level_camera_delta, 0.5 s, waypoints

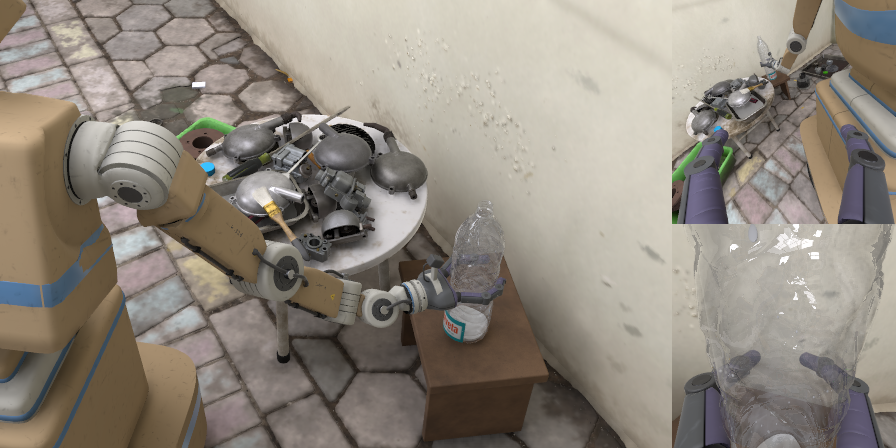R 284 1086 1026, 93 0 36, 36 0 -93, 44, tips 0 -35 145, 0 26 144. L -614 866 1080, 88 45 -16, -27 19 -94, 126, tips 0 75 146, 0 -74 147. Camera 1112, -1 68 73, 100 1 0

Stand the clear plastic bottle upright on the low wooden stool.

R499502499500500500503t500498500i500502500 L500500500500500500500
